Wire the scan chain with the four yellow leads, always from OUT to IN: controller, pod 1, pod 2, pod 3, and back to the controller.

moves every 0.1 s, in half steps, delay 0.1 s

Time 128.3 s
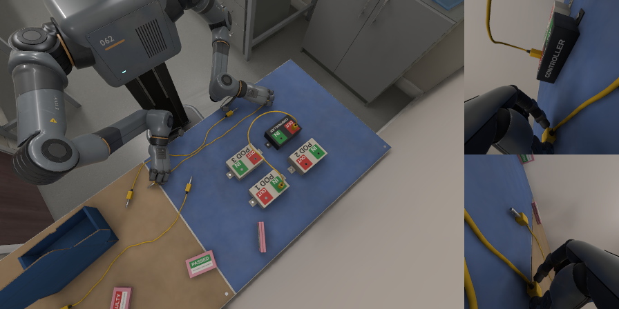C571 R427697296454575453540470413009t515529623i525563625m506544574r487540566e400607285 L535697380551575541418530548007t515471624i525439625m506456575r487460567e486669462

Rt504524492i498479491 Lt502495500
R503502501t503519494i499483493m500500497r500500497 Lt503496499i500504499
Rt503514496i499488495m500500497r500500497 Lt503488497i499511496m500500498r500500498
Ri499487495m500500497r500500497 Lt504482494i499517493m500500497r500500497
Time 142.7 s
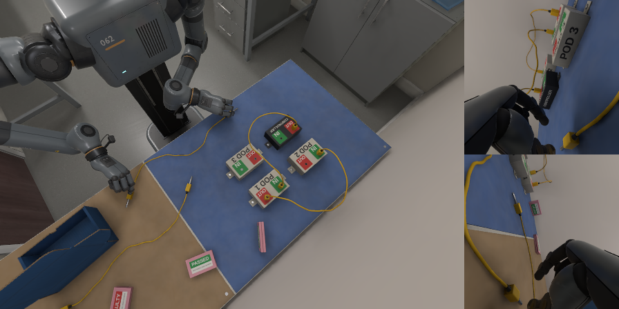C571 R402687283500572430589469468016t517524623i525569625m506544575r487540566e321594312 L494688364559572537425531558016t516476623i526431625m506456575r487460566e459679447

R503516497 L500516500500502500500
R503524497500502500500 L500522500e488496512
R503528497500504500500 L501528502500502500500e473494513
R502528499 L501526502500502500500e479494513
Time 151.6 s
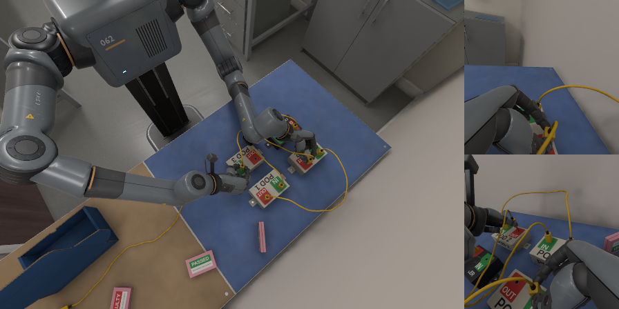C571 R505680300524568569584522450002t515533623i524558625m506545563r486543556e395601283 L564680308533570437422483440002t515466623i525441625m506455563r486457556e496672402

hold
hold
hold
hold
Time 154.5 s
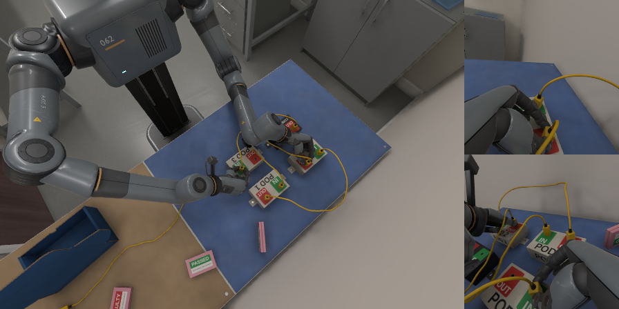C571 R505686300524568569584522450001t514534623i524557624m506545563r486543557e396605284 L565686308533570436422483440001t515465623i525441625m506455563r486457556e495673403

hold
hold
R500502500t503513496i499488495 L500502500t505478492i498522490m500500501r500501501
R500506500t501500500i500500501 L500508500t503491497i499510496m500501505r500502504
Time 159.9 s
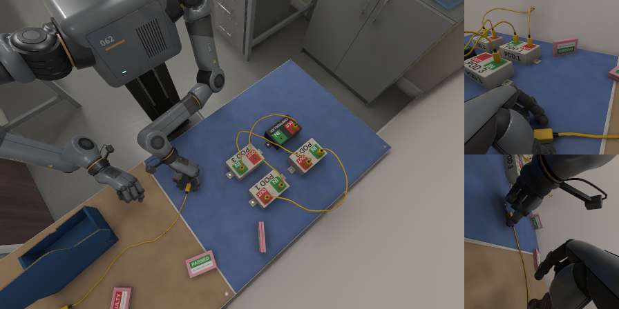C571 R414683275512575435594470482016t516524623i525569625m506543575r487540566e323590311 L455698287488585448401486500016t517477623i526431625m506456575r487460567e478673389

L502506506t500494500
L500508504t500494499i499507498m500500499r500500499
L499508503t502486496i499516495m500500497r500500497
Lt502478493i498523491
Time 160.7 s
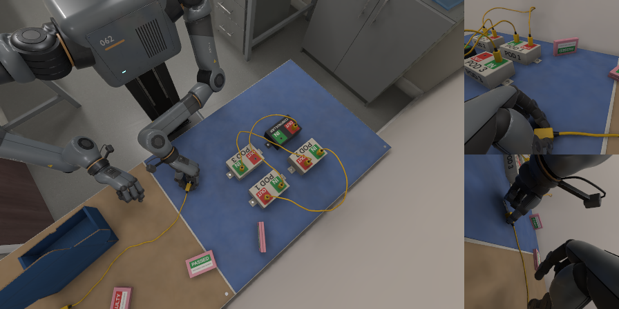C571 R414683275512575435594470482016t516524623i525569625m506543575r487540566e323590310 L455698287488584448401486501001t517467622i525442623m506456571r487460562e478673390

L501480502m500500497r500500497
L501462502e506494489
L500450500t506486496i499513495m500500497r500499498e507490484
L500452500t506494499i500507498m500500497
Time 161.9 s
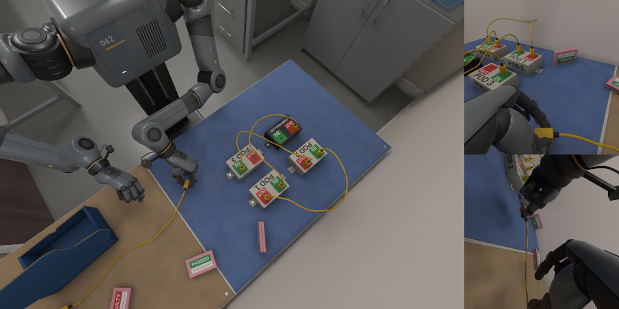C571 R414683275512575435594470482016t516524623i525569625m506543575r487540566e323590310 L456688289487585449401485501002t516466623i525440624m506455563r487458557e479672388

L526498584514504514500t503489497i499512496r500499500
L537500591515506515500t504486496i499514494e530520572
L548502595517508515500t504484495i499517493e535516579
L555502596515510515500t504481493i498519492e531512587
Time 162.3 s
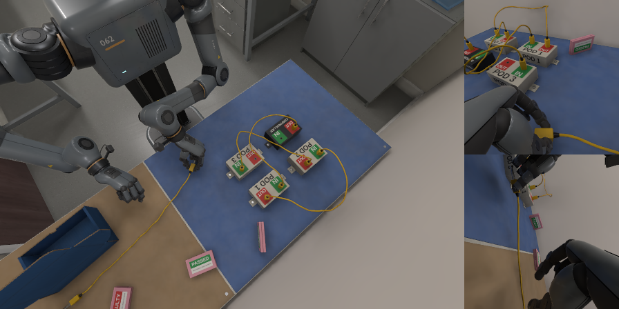C571 R414683275512575435594470482016t516524623i525569625m506543575r487540566e323590311 L461688306477588458403476502001t516466623i525441624m506455563r486457557e483677401

L561504594514510514500t504478492i498520491e529506592
L567504589512512512500t505476490i498522489e529500596
L571504588510516513500e529492603
L574506584504518509500i498523489e527482612
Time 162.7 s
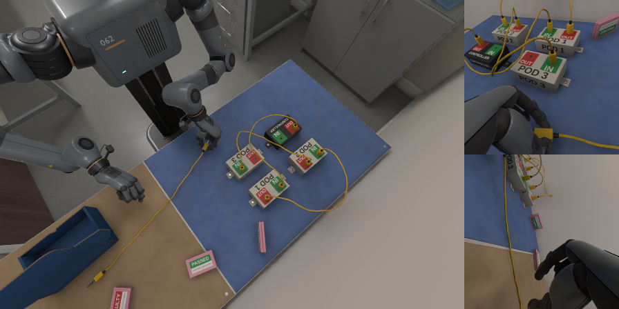C571 R414683275512575435594470482016t516524623i525569625m506543575r487540566e323590310 L474688327465588469407465507001t515465623i525441624m506455563r486457557e489678421

L577506581498520505500t507478491e522472621
L574506575494520500500e507468621
L569506567490518498500e424500594
L570506564489516494500e322534546
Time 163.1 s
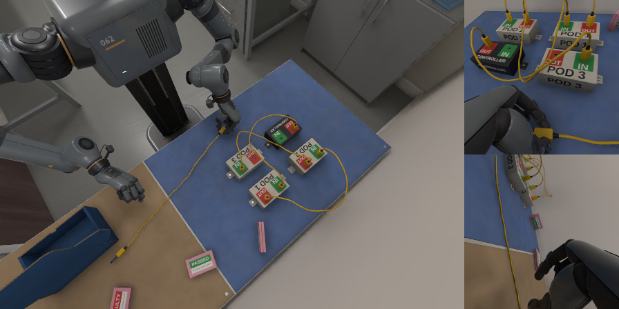C571 R414683275512575435594470482016t516524623i525569625m506543575r487540566e323590310 L490690344456586474410461520000t515465623i525441624m506455563r486457557e493673446

L577510572488514492500e279536494
L583516576487512490500e321516470
R500500500 L586520573486510488500e415496498
L586520566486510488500e498480553
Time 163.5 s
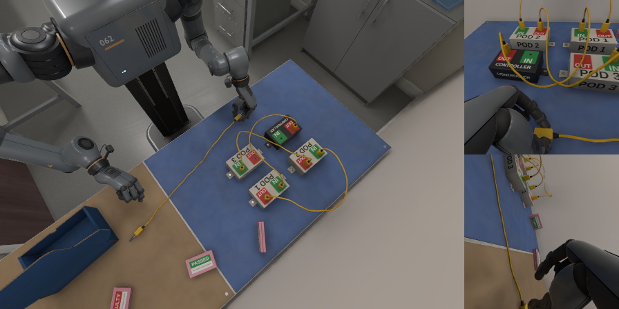C571 R413683275512575435594470482016t516524623i525569625m506543575r487540566e323590310 L506691359457585470412468534000t515465623i525441624m506455563r486457557e456678449

L584516563486512488500e526474569
L572514554485510489500e518478549
L559512543486508488500t508477491
L545510529490506491500
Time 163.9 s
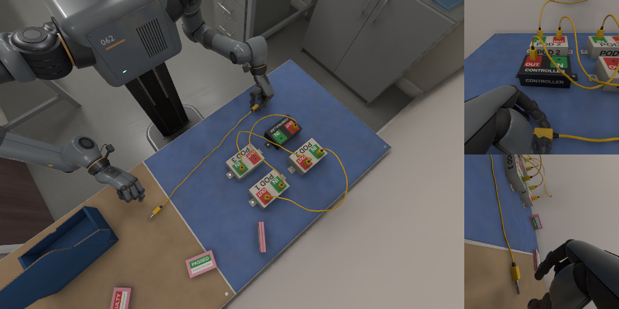C571 R414683275512575435594470482016t516524623i525569625m506543575r487540566e323590311 L524695372461585464413479544000t515465623i525441624m506455563r486457557e458674460

L534508520493504494500t507479492i498521490
L521506513t503490497i499510496
L509504505497500499500t499500500i500499500
Lt499501500
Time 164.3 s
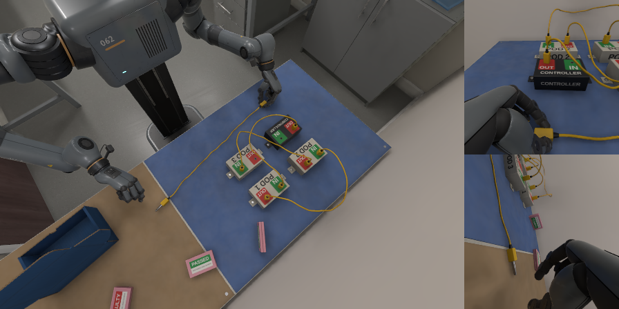C571 R414683275512575435594470482016t516524623i525569625m506543575r487540566e323590311 L532697377464585460414486548001t516466623i525440624m506455563r486457557e459673462

Lt500501500i500499500
Lt500502500i500499500
Lt500504500i500497500
Lt501508500i501493500m500501505r500502504
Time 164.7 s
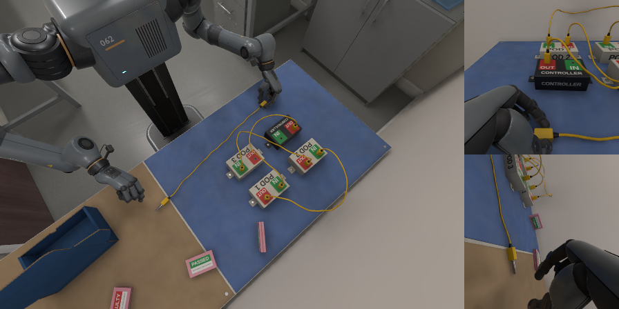C571 R414683275512575435594470482016t516524623i525569625m506543575r487540566e323590311 L532697377464584460413486548005t515468623i525438625m506455563r486457557e458673462

Lm500500506r500501505
Lm500499507r500501505
Lm500500506r500501505
Lm500501505r500501505
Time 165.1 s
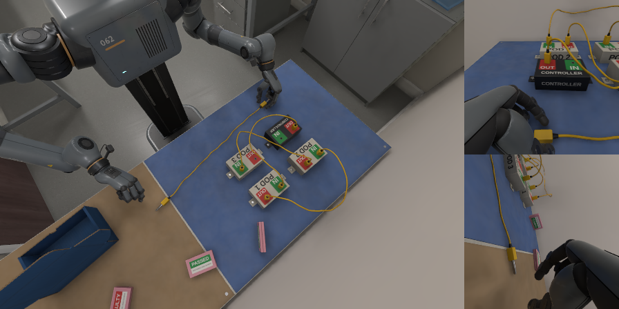C571 R414683275512575435594470482016t516524623i525569625m506543575r487540566e323590311 L532697377464584460413486548015t516475623i525432625m506455569r487458561e458673462

hold
Lm500500502
hold
hold
R500494500500504500500 L500496500505500496500
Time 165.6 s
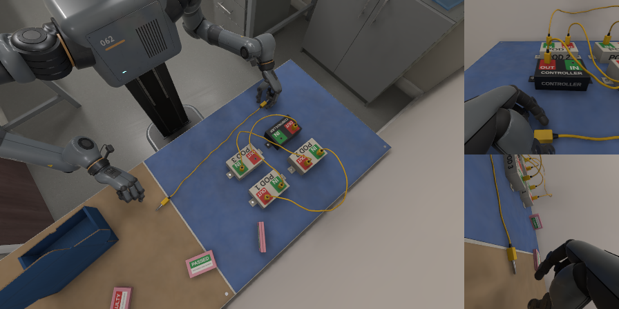C571 R414683275512575435594470482016t516524623i525569625m506543575r487540566e323590311 L532697377464584460413486548015t516476623i525431625m506456575r487459566e458673462

R503488501500510500500 L497494499511500489500
R507482501498516501500 L497492497518498480500
R512478502498522501500 L497490497522498476500
R518478501498524501500e523508471 L496486495523498473500
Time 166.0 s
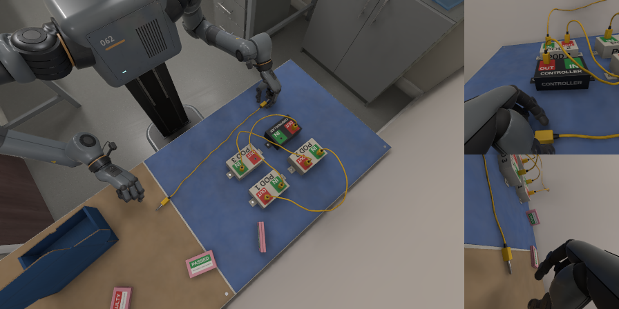C571 R415679275504575434591470472016t516524623i525569625m506543575r487540566e324590309 L532696377476592470412492546015t516476623i525431625m506456575r487459566e459672463

R526480500498524501500e531510459 L496486495523498473500
R531486502499524498500e555510445 L496486495523498473500
R536490503497524499500e581494430 L496488495525498472500
R537494500496524502500e602486428 L496490495525500472500
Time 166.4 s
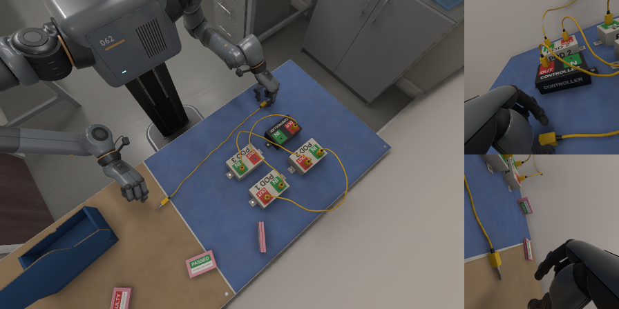C571 R421676275493575434585470456016t516524623i525569625m506543575r487540566e336591298 L531693377496599487410502544015t516476623i525431625m506456575r487459566e460673462

R537498500496524502500e611484434 L496490495526500474500
R535500501498524501500 L496488495524498475500
R535504501498524501500e586520462 L496488495523498473500
R536508503498526501500e573540468 L493490494523498473500
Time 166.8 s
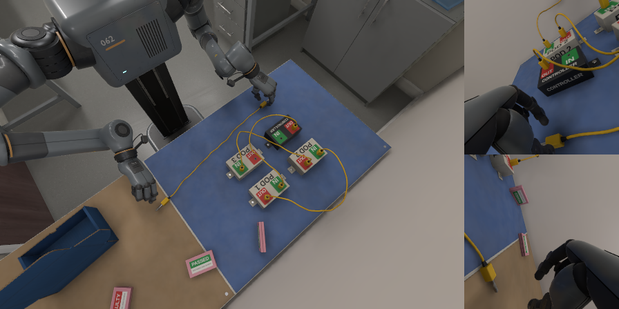C571 R427676275482574435577470444016t516524623i525569625m506543575r487540566e352590289 L531691376513599504411510545015t516476623i525431625m506456575r487459566e463673461

R534512503498524501500e561550475 L495490493523498473500
R530518500498524501500e555554482 L496490495523498473500
R529520501498524501500 L496490495525498472500
R524522501499524498500 L496492495526498474500
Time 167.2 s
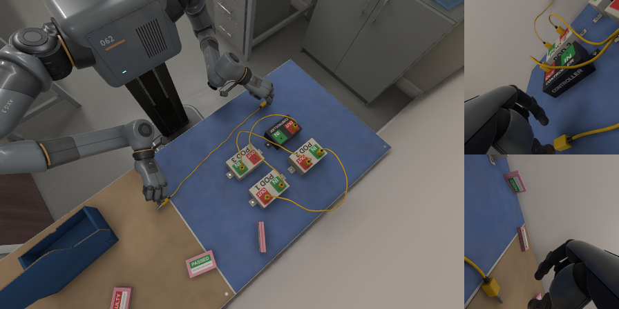C571 R433680276469573439566470431016t516524623i525569625m506543575r487540566e366599283 L531688376533592521414521546015t516476623i525431625m506456575r487459566e468674460

R520524501499524498500 L495494493524498475500
R515522500498522501500 L495496493522500476500
R512520502498518501500e543524499 L496500495521500476500
R505516502500514500500e535514501 L497502497517498482500
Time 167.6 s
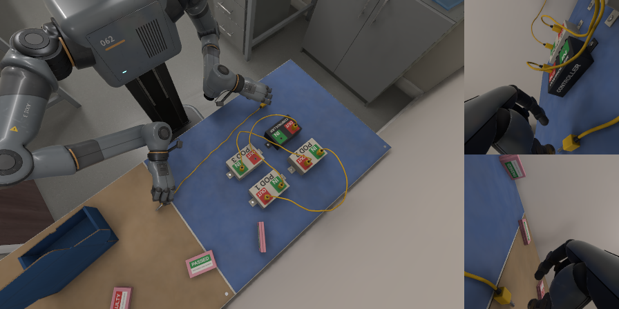C571 R436684276459572444553469421016t516524623i525569625m506543575r487540566e377608281 L530687375550579537418528550015t516476623i525431625m506456575r487459566e473675456

R502512499500510500500e520506501 L497504499511498489500
R502506499500506500500 L500502500506500493500
hold
hold
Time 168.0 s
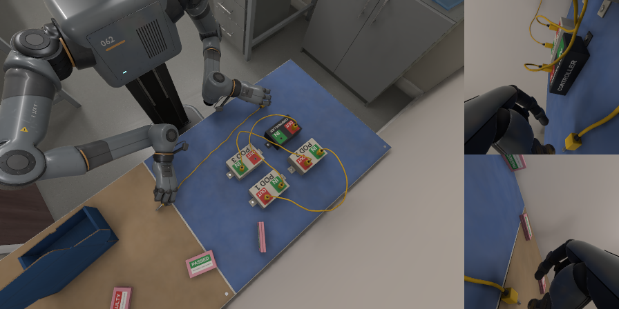C571 R437687276455572447548469418016t516524623i525569625m506543575r487540566e382610281 L530687375556571542420531552015t516476623i525431625m506456575r487459566e475676454

R497508499500498500500 L501510502
R497518497500496500500 L501518502
R497528497500494500500 L501526502
R497532497500494500500 L501532502
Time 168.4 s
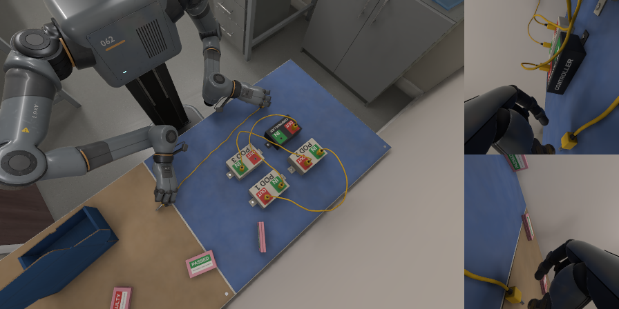C571 R436690276457572446550469419016t516524623i525569625m506543575r487540566e382611282 L530690375556571542420531552015t516476623i525431625m506456575r487459566e474676455

R497530499500494500500 L501530502
R498528501500494500500 L501526502
R498520501 L500520500
R500514500500498500500 L500514500500502500500
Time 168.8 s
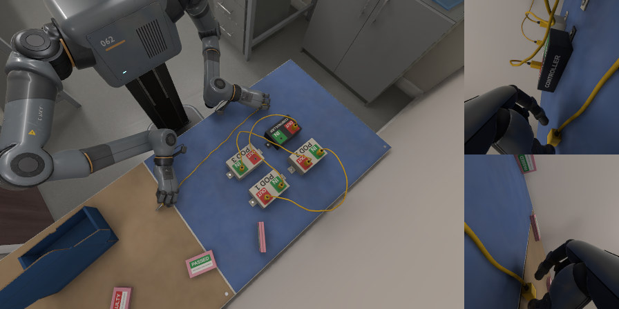C571 R436695275458572444553469421016t516524623i525569625m506543575r487540566e382614282 L531696375556571542420531552015t516476623i525431625m506456575r487459566e474675456

R500508500500498500500
L500502500
Lt501501501
Rt501499501
Rt501501501i500498501 Lt502499501i500502500
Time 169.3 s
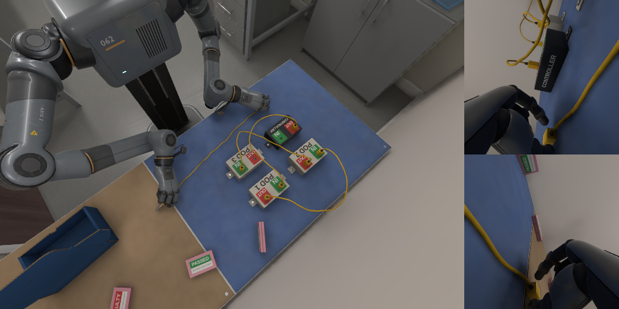C571 R436697275459572444554469421015t516524623i525569625m506543575r487540566e383615282 L530697375556571542421531552015t516475623i525431625m506456575r487459566e474675457

R500504500t501507500i499493500 L502504499t501494500i499507500
R501506502t501503500i500496500 L502506499t501495500i499510500
R503506501t502509498i500493498m500500499r500500499 L503508501t501495500i499504500
R502506499t503517496i499485495m500500497r500500497 Lt502495500i500504500
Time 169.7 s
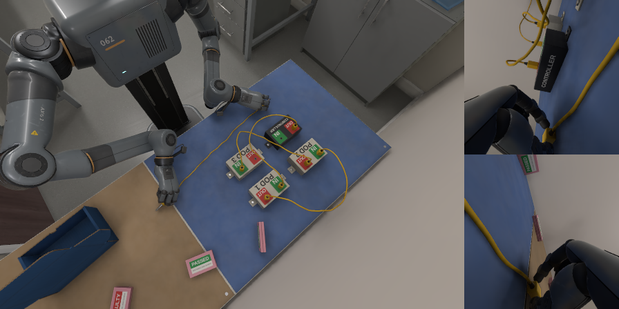C571 R436697276459572444554469421008t515529623i525563624m506543575r487540566e383615282 L530697375556572542421531552007t515471624i525440625m506456575r487459566e474675457

Rt504525492i498478491 L503506501t502495500
R502502499t503518494i498483493m500500497r500500497 Lt502498500i500501500
Rt504515495i499486494m500500497r500500497 Lt503492498i500507498m500500499r500500499
R502500499t504506498i500493497m500500497r500500497 Lt504484495i499515494m500500497r500500497
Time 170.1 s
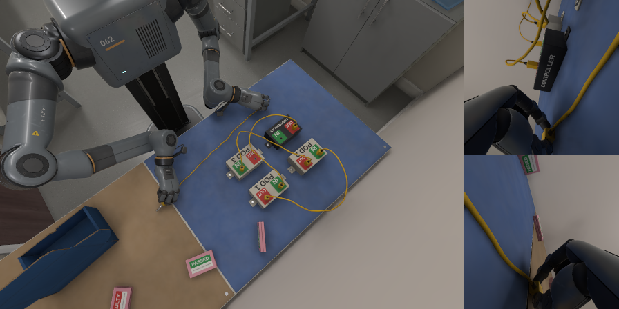C571 R436698276459572444553469421000t514535622i525559623m506544571r487540563e383616282 L530697375556571542421531552004t515469624i525440625m506456575r487459566e474675457

R502498499t504508498i499491497m500500497r500500497 L502502499t504480493i498519492
R502492499t504512497i499489496m500500497r500500497e502490499 L502494499t504479492i498520490m500500497r500500497
R502478499t503507498i500494498m500500497e499480498 L502478499t505477491i498522489m500500497r500500497
R500464500t502507498m500500497r500501498 L500462500t505484495i499516493m500500497
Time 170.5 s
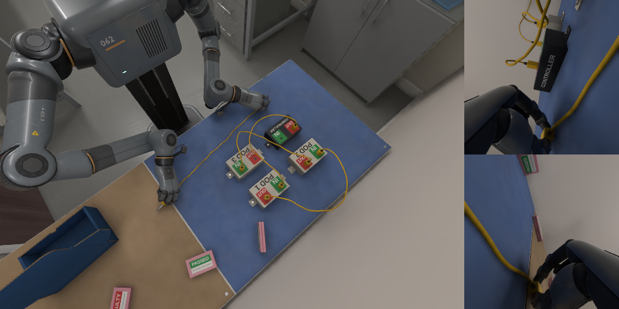C571 R437695276459572444554469421001t516534623i525560624m506544567r487540558e383613282 L531696375556571542421531552000t513466622i524443624m506456570r487459562e474675457

R498454501m500500497 L498454501t505491498i499509497m500500497r500500497
R498452501t502509498i499491498m500501498r500501499 L498454501m500500497e510502494
R500470500 L500470500m500500497r500499497
R500488500i499491497m500501499r500501499 Li499510496m500500497
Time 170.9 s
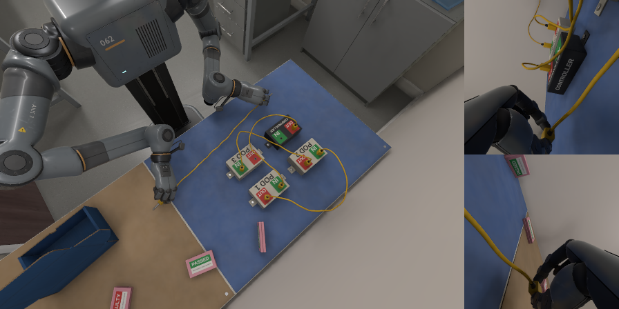C571 R436687276459572444554469422002t516534623i525560624m506544564r487542557e380609281 L530687375556572542421531552002t515467623i524442625m506456567r487459559e475675456

Rt502510497i499490496
Lm500499498r500499499
hold
R500492500504498498500 L500492500496498502500
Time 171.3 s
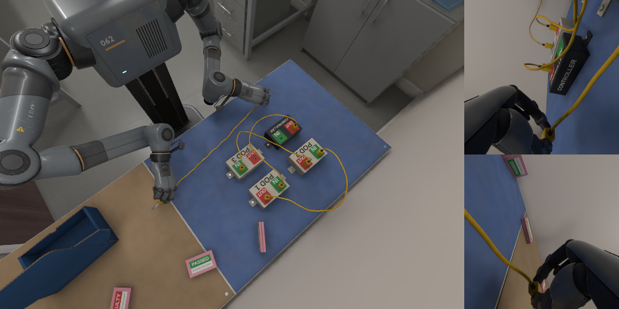C571 R436687276459572444554469421002t515534623i525559624m506545563r486542556e380609281 L531687375556571542421531552002t515468623i524442624m506455564r487458557e475675456

R503476501511496495500 L500482500488492503500
R507458501518494491500e460458503 L502470499480488504500
R514446503523494488500e453450506 L502460499472484505500
R525440507528492489500e452448509 L505454496468482507500
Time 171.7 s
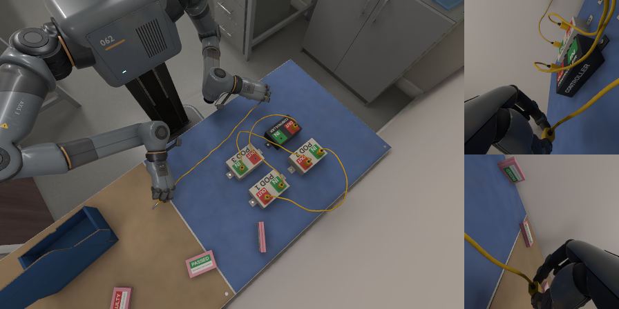C571 R438679276465580451555475420002t515534623i525559624m506545563r486542556e372601282 L531681375551579536416536541002t515468623i524442624m506455564r486458557e473677453

R535442511528490489500e463454511 L507452491471480508500
R547442515527490487500t503512496i499489496 L508448484470480506500
R553450517529492486500t502511497i499490497 L508452482468480507500e482520436
R558454519530492488500 L509456479468482507500e482520430
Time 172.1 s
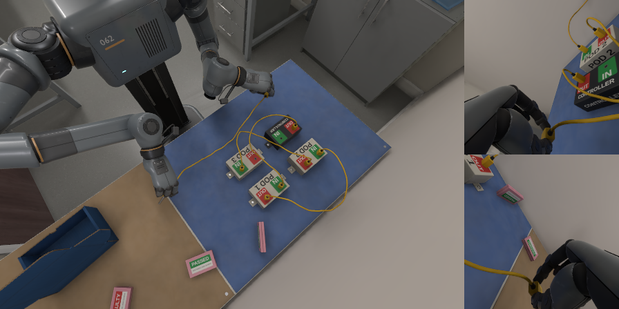C571 R446669280475590465558485420002t515534623i525559624m506545563r486542556e367594283 L532672372543587525410538522002t515468623i524442624m506455564r486458557e471679445

R559460521528490489500t503510497 L509456475470482506500e494514427
R561466522527490487500t503511497i499488496 L512458471470480506500
R563468522529492486500t503510497i499490496 L513462469468480507500
R563474522529492486500 L513468464468480507500
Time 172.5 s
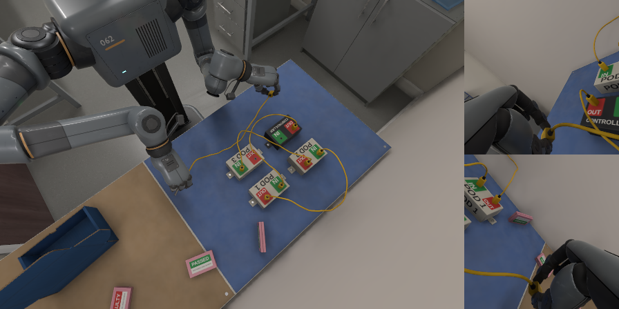C571 R461660285486598486563498423002t515534623i525559624m506545563r486542556e368589284 L534662365534594507406535497002t515468623i524442624m506455564r486458557e469683425

R566478523529490486500t504513496i499488495 L513470462469482504500
R566482524529490486500t503512497i499489496e528492499 L514474462469482504500
R566486523527492487500t504514496i499486495e530496499 L515480459468480507500e509492442
R566490524527492487500t504517495i499484494 L515484457468480507500t503488496i499511496e516490450
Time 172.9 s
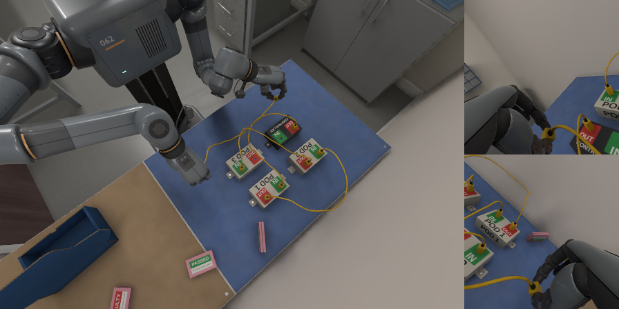C571 R476657291496600506568508427001t515534623i525559624m506545563r486542556e374587284 L537657356530595489407527476002t515468623i524442624m506455564r486458557e470681411

R569494526530490488500t504519493i498481492 L516488455468482507500t503485496i499513495e526490463
R568498524527490487500t505521492i499479490 L516496455468482507500t504483494i499515493e523490473
R568502524527492487500t506523491i498477489 L517504456470480506500t504481493i498518492e522492480
R566510524527492487500 L515512457469480504500t505479492i498520490e512496486
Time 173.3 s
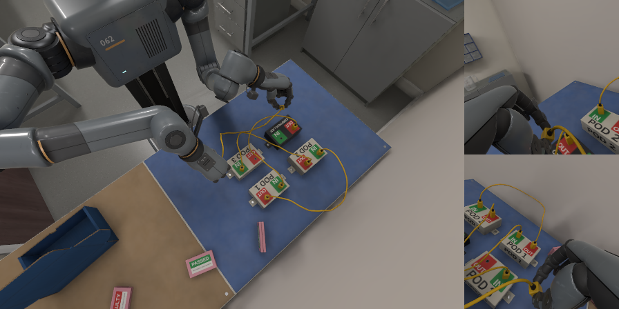C571 R491656297503596527574516435000t514535623i525559624m506545563r486542556e382591283 L540656345528592472410515458001t514466623i524443624m506455564r486458557e475679404

R566516524529492486500 L514522460467482505500t506477491i498522489e501498491
R566524523529490486500t507523491 L511534465468482507500e498502505
R560532520527490487500 L510542472468482507500t507480493i498519491e490504513
R555544518527492487500 L507546480468482507500t507488496i499512495m500500499r500499499e487506521
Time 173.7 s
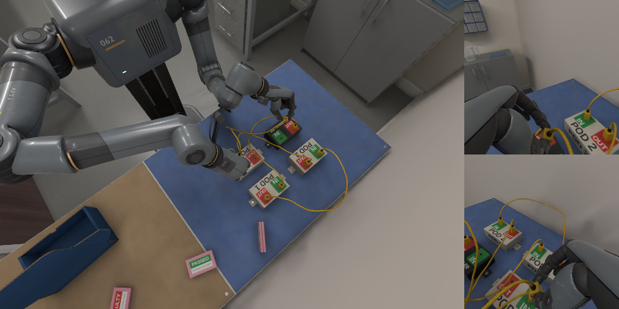C571 R504660302508589545580521443000t514535623i525559624m506545563r486542556e389596283 L543661337529586457416502445000t512466622i524443624m506455564r486458557e476679404

R545552516527492487500 L503548486468482507500t506491498i499509497e494508533
R532556509527492487500 L501546491470482506500t506491498e503508540
R519554505525494487500 L500540496472482505500e503508540
R509544501520496490500 L500530500477486503500e502506532
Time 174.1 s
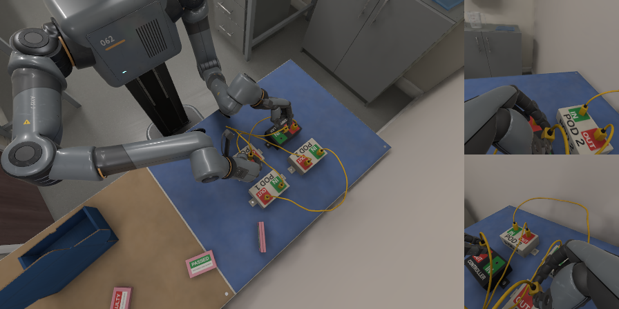C571 R513670306513577563585524453000t514535623i525559624m506545563r486542556e396607283 L544671334532576443425484436002t515467623i524442624m506455563r486457556e474681410

R502534499513496495500t507516494i499484493r500501500 L498522501484490502500e502504525
R500520500507498497500t507513496i499487495 L498512501490496502500e504500514
Rt506509497i499490496 Le502500506
Rt503511497
